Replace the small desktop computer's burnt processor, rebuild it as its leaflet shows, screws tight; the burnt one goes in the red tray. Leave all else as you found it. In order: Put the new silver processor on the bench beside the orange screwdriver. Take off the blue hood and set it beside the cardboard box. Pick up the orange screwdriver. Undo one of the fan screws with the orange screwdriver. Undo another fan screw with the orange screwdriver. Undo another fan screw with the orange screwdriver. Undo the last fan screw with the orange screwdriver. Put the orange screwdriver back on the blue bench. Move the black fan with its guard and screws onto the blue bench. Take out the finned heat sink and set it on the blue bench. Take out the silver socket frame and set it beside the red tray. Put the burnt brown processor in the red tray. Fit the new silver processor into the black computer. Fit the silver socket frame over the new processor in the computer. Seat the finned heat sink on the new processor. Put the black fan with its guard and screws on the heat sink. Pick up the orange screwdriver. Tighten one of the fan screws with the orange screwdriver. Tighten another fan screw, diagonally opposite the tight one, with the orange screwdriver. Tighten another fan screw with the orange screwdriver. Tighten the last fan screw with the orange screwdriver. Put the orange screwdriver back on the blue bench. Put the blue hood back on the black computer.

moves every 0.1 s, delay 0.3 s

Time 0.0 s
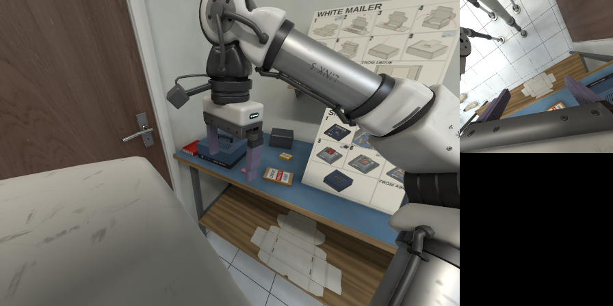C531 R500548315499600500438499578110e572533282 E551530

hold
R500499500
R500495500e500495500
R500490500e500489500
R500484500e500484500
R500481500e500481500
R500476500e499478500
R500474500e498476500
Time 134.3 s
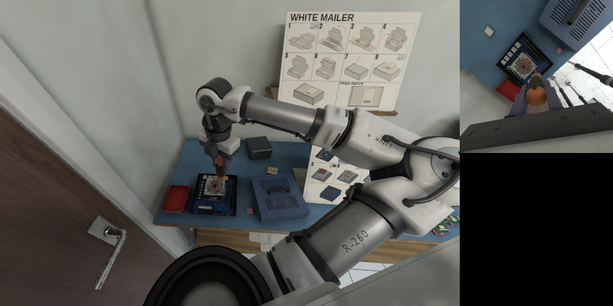C545 R493597328500600500575500434031e570546282 E484545

R499502501499442500500
R499502501499439500500
R499502500499439500500e501511506
R499502500499439500500e500501501
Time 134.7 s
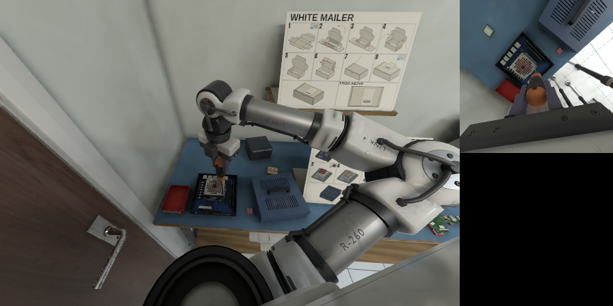C545 R493599328500600500587500450031e571550284 E484545

R499502500499439500500e501499499
R499502500499439500500e500500500
R499502500499439500500e500503502
R499502499499439500500e500500500
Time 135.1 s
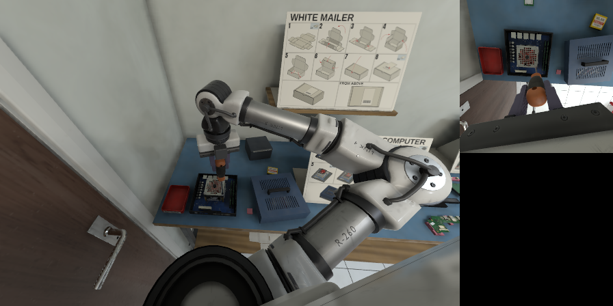C545 R492599328500600500594500533031e571555287 E484545

R499502499499439500500e500502501
R499502498499439500500e500501500
R500502498499439500500e500501500
R500502498499439500500e501502500
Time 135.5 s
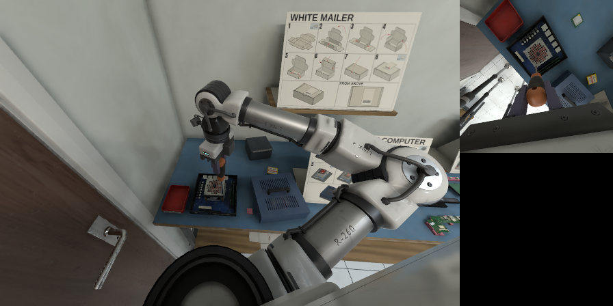C545 R492599328500600500536500593031e571555287 E484545

R500502499499439500500e500499499
R500502499499439499500e501503501
R501502499499439500500e501502499
R501502499499439500500e500502500
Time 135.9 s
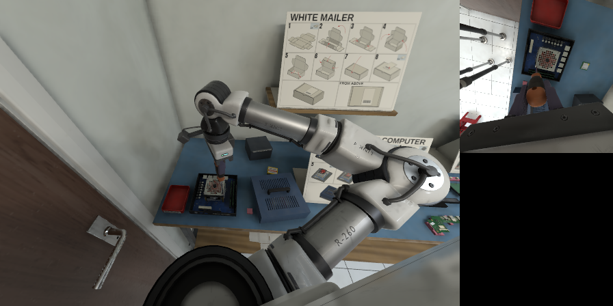C545 R492599327500600500452499588031e571556287 E484545

R502502499499439500500e500501499
R501502499499439499500e500500500
R501502499499439499500e501503501
R501502500499443499500
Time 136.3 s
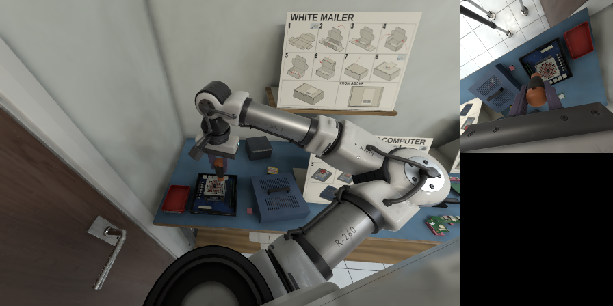C545 R492599327500600500402499520031e571556287 E484545

R502502500499463500500
R501502500
hold
hold
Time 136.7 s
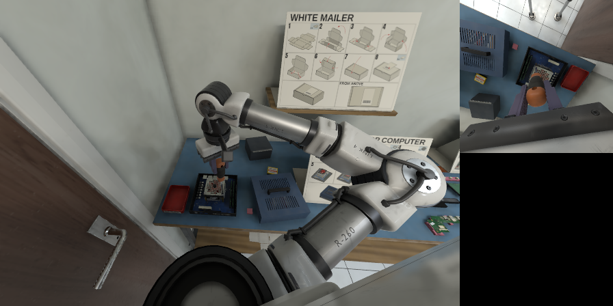C545 R492599327500600500420500440031e571559288 E484545

R500498500
R500495500499503500500
R499495500500521500500e498483494
R499497500501542500500e498474489
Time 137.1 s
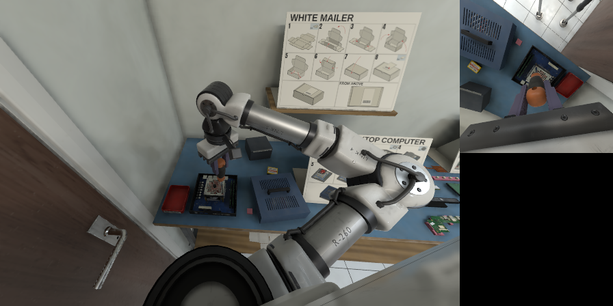C545 R493599327500600500428500430031e572561289 E484545

R499499500501553500500
R499499500500555500500
R499500500500555500500
R499500501500555500500e497486494
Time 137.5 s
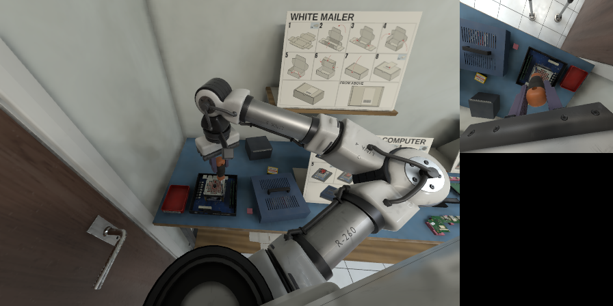C545 R492597327500600500411500455031e571555286 E484545

R499500501501555500500e500502501
R499500501501555500500e500504503
R500500501501555500500e500501501
R500499501501555500500e500501501
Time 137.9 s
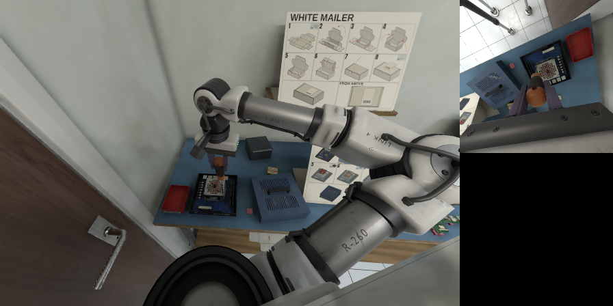C545 R492597327500600500405500532031e569545282 E484545

R500499501501555501500e500499499
R500500502500555501500e500501501
R501500501500555500500e500499500
R501500501501555500500e500501500
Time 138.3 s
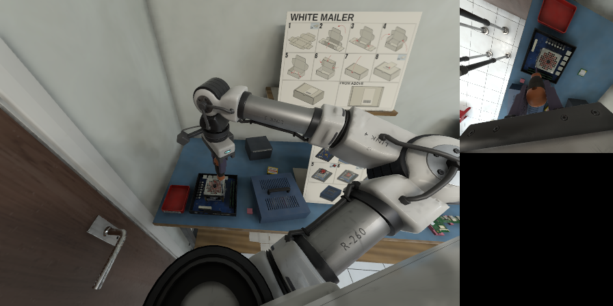C545 R492597327500600500457500590031e569546283 E484545

R501500501501556500500e500501500
R501500500500552500500e500500499
R501504500500533500500
R500506500500509500500
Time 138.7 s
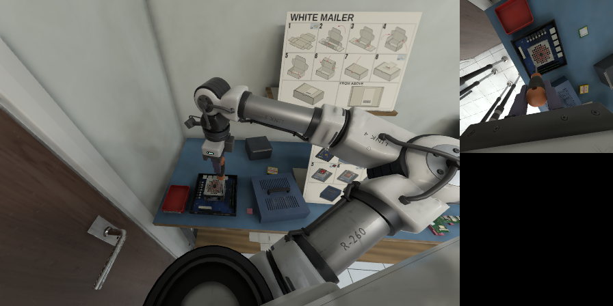C545 R492597328500600500534500594031e570546283 E484545

R499505500500480500500
R499502500500458500500e502516509
R499502499499447500500
R499502499499444500500
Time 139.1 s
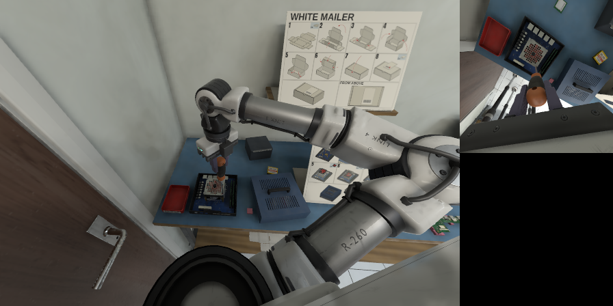C545 R492598328500600500574500568031e570546283 E484545

R500502499499443500500e501515507
R500502499499444500500e501507502
R500502498499444500500e501501499
R500502498500444500500e501504500
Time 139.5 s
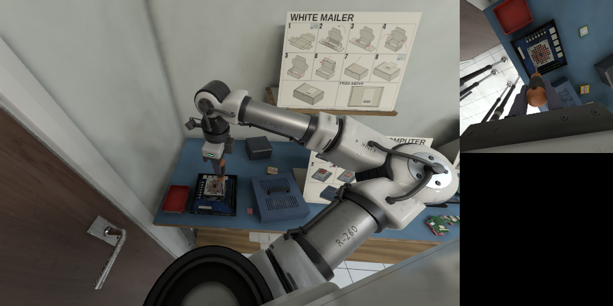C545 R492599328500600500515500599031e570555287 E484545

R500502499499444500500e501498498
R501502499499444500500e501503500
R501502499499444500500e500500499
R501502499499443500500e501501499
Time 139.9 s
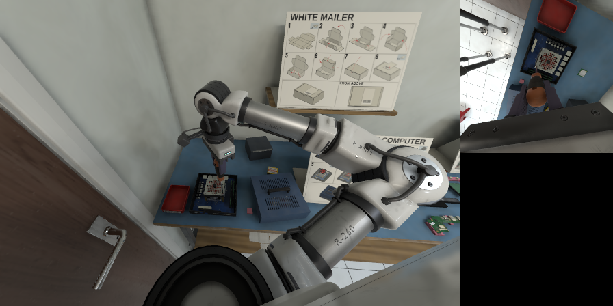C545 R492599327500600500440500580031e571556288 E484545

R501502499499443500500e501499498
R501502499500444499500e501503500
R501502500500444499500e501502500
R501502500499447500500e501509503
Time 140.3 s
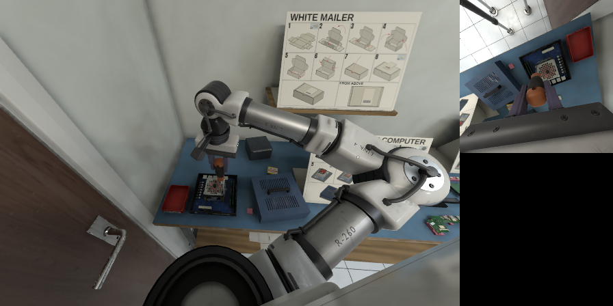C545 R492599327500600500401500513031e571556287 E484545

R501502500499466500500
R501502500
R500502500500497500500
hold
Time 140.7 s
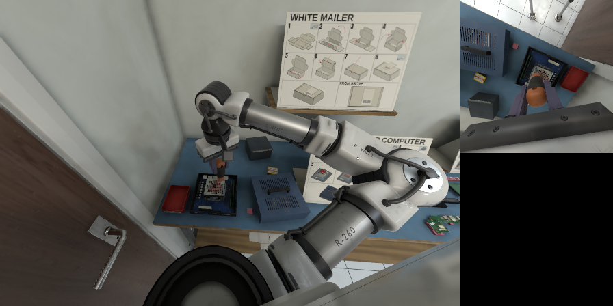C545 R492599327500600500421500439031e571558287 E484545

hold
R500495500
R500490500500504500500
R500490501500523500500
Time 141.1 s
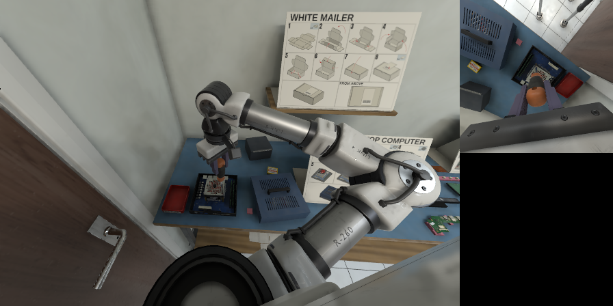C545 R492599327500600500428500430031e571559288 E484545

R500494502500544500500e497473489
R499498504500556500500e495466486
R499499506500558500500e495473490
R499499507501558500500e496488498
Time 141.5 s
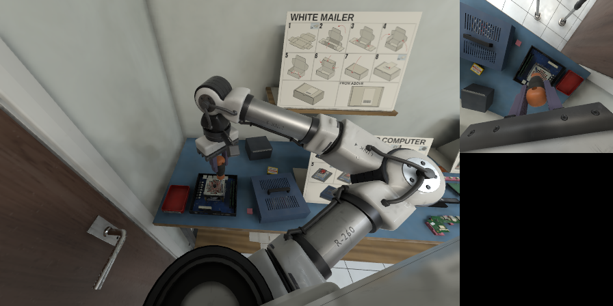C545 R492596327500600500420500440031e571556287 E484545

R500500509501558500500e498498503
R500500511501559500500e497499504
R500500512501559501500e497502506
R500499512501558500500e498502506
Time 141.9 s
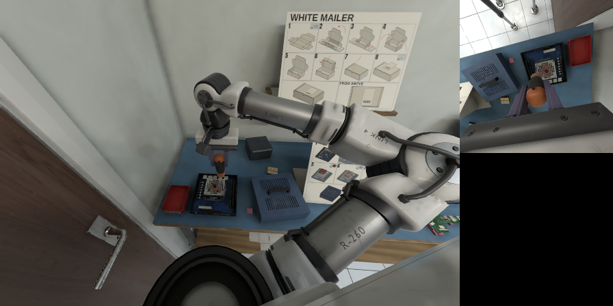C545 R492595329500600500402500518031e569546284 E484545

R500499513501558500500e496499506
R501500513501558500500e496501507
R501500513501558500500e496498505
R501500512501558500500e497501506
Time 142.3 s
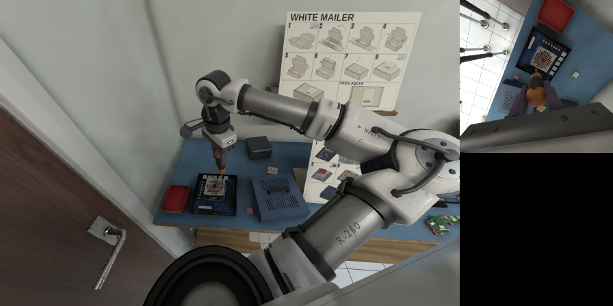C545 R492595334500600500448500585031e568546286 E484545

R501500512501559500500e497500505
R502500511501559501500e498503505
R502499511501558500500e497498503
R501499509500558500500e497499504
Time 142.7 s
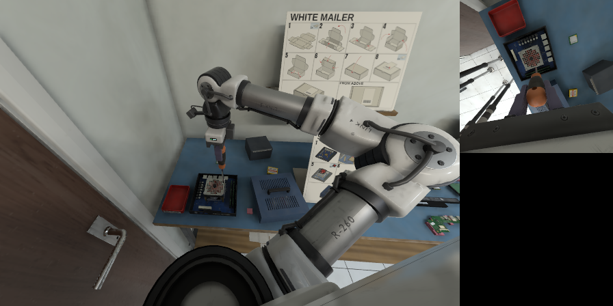C545 R493595339500600500529500596031e566545289 E484545

R501500507500558500500e498502504
R501500505501558500500e499500502
R501500504501558500500e500500501
R501500502501559500500e500498499
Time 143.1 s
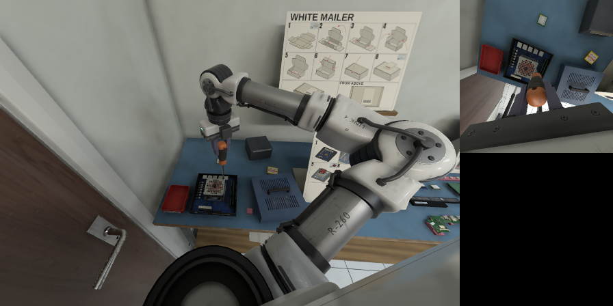C545 R493595344500600500591500542031e565545290 E484545

R501502500500559500500e501504501
R501503499500558500500e501499498
R500503499500558500500e501502500
R500503498500559500500e500497498
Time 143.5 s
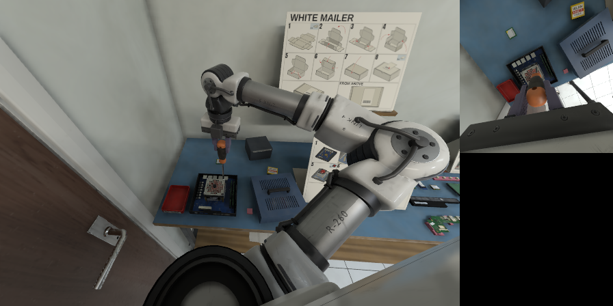C545 R494596345500600500592500460031e565546291 E484545

R499503499500555500500e500496497
R500502499500535500500
R500501499500513500500e501501500
hold
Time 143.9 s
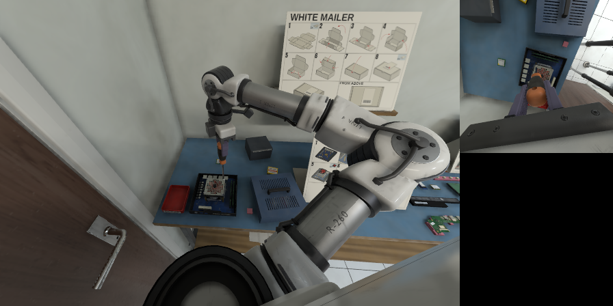C545 R494597345500600500531500405031e565546291 E484545

R500500500500500500500
hold
hold
R500500501
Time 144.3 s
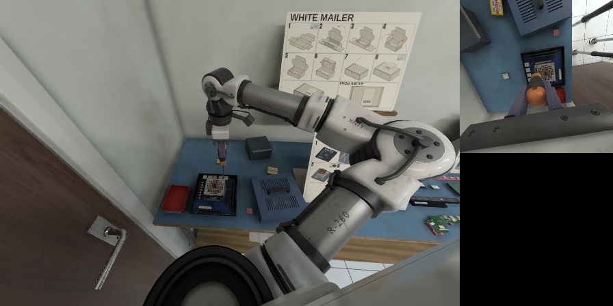C545 R494598345500600500500500400031e565545290 E484545

R501501502
R501503502
R500504501
R500504500
R500503500
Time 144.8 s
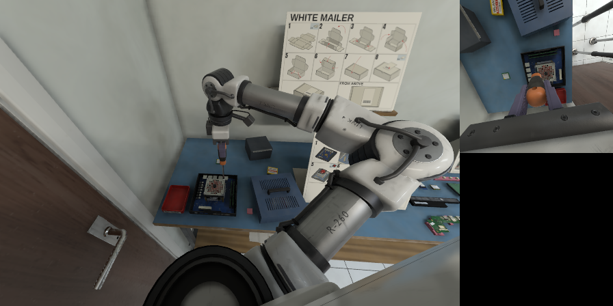C545 R494598345500600500500500400031e565545290 E484545

hold
hold
hold
R500501500501478500500
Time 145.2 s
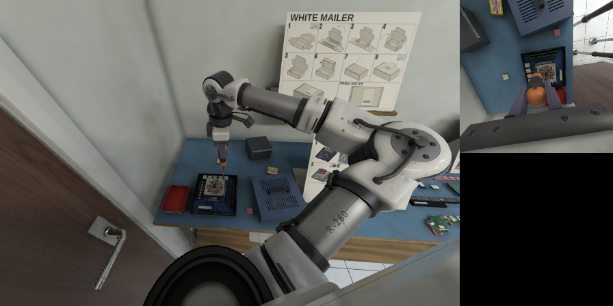C545 R494600345500600499500499400031e565546291 E484545

R501502500500455500500
R501502501500444501500
R501502502499443501500e504526509
R500502501500442500500
R499502501500442500500e500507503
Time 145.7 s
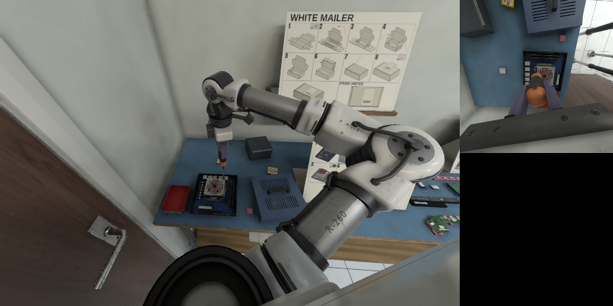C545 R494600345500600500531500405031e566549292 E484545

R499502501500443500500
R499502501500443500500e499500501
R499502501500443500500e499500501
R499501501499443500500e500501501
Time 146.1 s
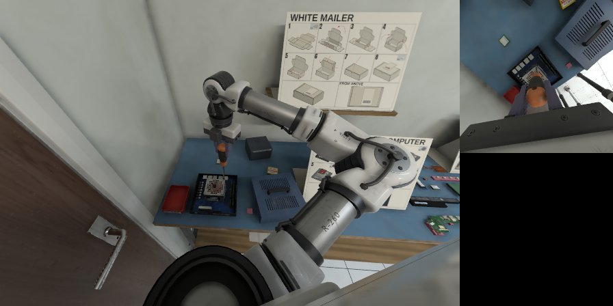C545 R494600346500600500591500458031e566556295 E484545

R499501500500442500500e499499500
R499501500500442500500
R499501500500443500500e499498500
R499501500500443500500e499500501
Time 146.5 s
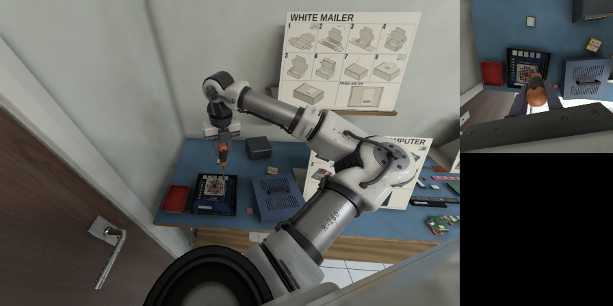C545 R494600346500600500593500538031e566557295 E484545

R499501499500443500500e500498499
R499501499500443500500e500500500
R500501499500443500500e500503501
R500501499500443500500e500499499
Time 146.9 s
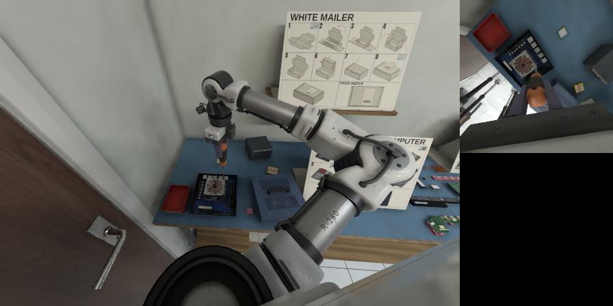C545 R493600346500600500535500594031e566557295 E484545

R500501499500443500500
R500501500500443500500e500498499
R500501500500442499500e500499500
R501501500500443500500e501498498
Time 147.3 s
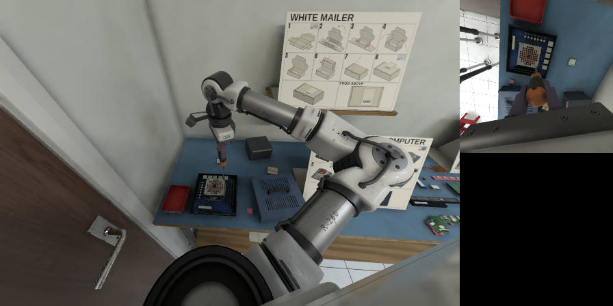C545 R493600345500600500455500589031e566557295 E484545

R501501499500443500500e501501499
R501501500500443500500e502503499
R501501500500443500500e501499498
R501501500500446500500
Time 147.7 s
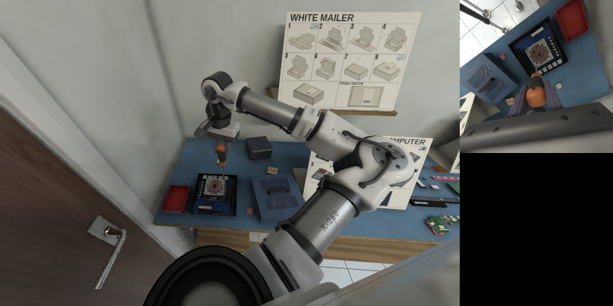C545 R493600345500600500404500527031e566557295 E484545

R501501500500465500500
hold
hold
hold
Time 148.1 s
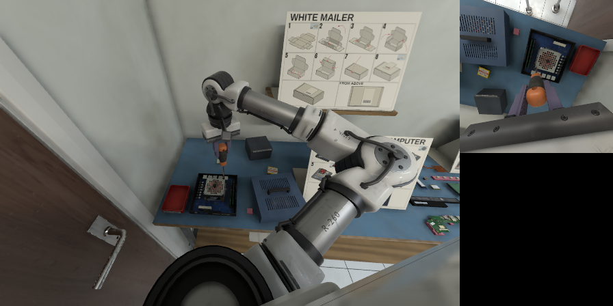C545 R494600345500600500414500449031e566557295 E484545

R500498500
R500495500500504500500
R499494500501524500500e499486495
R499497500501546500500e498478492
R499499500500558500500
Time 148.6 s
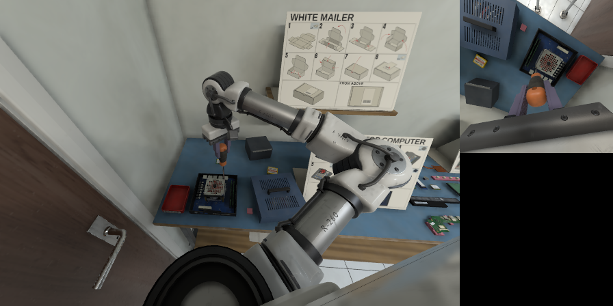C545 R494599345500600500421500439031e566558295 E484545

R499499501500560500500
R499500501501560500500e497484494
R499500501501560500500e499492497
R499500501501560501500e500502501
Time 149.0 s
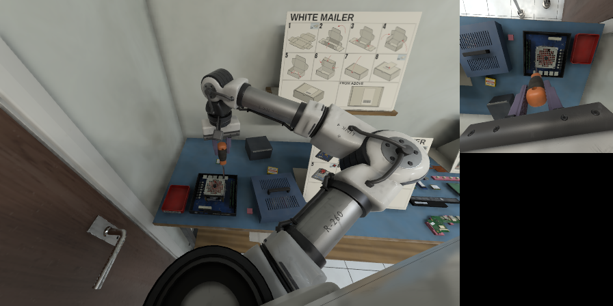C545 R494598345500600500401500490031e566551293 E484545

R500499501501559501500e499499500
R500500501500559500500e500502501
R500499501500560500500e499497500
R500500501501560500500e500501501
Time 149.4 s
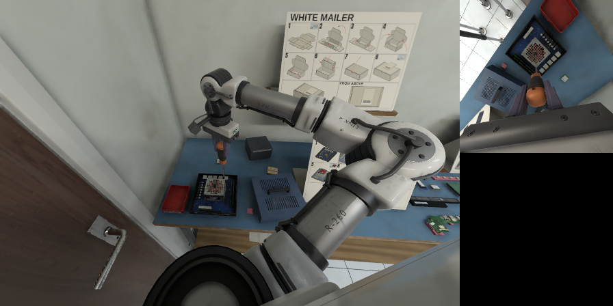C545 R493598345500600500428500569031e565547292 E484545

R501500501501560500500e500498499
R501500501500560500500e501503501
R502500501500560500500e500498499
R501500500501560500500e501502500
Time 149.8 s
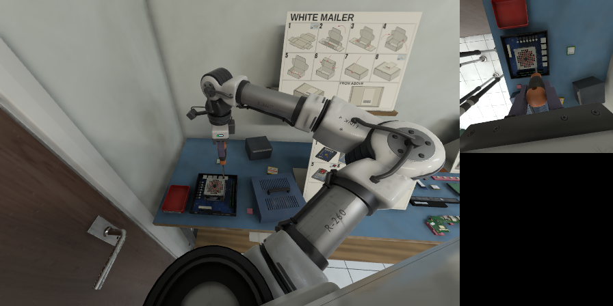C545 R493598346500600500505500600031e565547292 E484545

R501500499501560500500e500496497
R501499499500560500500e501501499
R502499500500560500500e500500499
R501500500501560500500e501503500
